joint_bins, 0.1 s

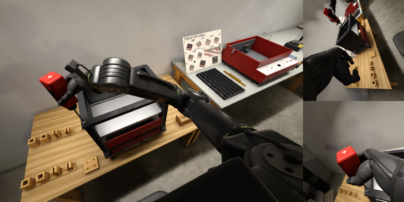R joints 58 19 -52 121 39 -68 103, 469 115 590, -4 88 -48, 100 2 -5, 40, tips 7 10 104, 17 60 104, 3 65 105, -11 72 102, -23 60 92. L joints 48 119 -66 102 148 -61 -98, 314 513 489, 17 5 -98, -46 89 -3, 8, tips 14 -25 90, 14 -55 92, 5 -37 62, -8 -33 55, -18 -33 50. Torso joints 830. Base. Head -23 49. Camera 125 -29 857, 60 -26 -75, -40 -92 0

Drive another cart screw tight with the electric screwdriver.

128 128 128 128 128 129 128 80 128 128 128 128 128 128 128 128 128 128 128 128 128 128 128 128 128 128 128 128 128 128 27 128 128 128 128 128 128 128 128 128 128 128 128 128 128 128 128 128 128 128 128 128
